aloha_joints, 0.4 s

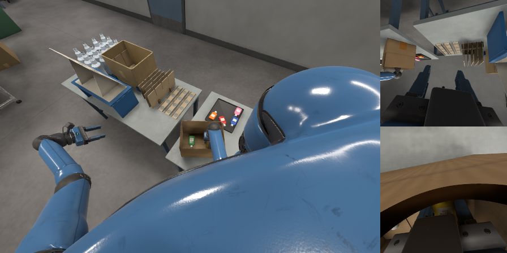R joints 26 -13 96 0 -83 6, 318 -333 23, 0 0 -100, -53 -85 0, 45. L joints 24 38 49 54 -99 71, 638 263 246, 16 -81 -57, 99 9 14, 56. Torso joints 779. Base. Head -30 62. Camera 86 -32 926, 41 -24 -88, -50 -86 0
[0.410, 0.670, 0.864, 0.950, -1.726, 1.243, 0.60, 0.460, -0.225, 1.675, -0.001, -1.454, 0.096, 0.48, 0.779, 0.000, 0.000, 0.000, -0.527, 1.080]

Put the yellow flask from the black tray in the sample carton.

[0.410, 0.670, 0.864, 0.950, -1.726, 1.243, 0.60, 0.459, -0.225, 1.674, -0.001, -1.453, 0.097, 0.64, 0.779, 0.000, 0.000, 0.000, -0.526, 1.080]
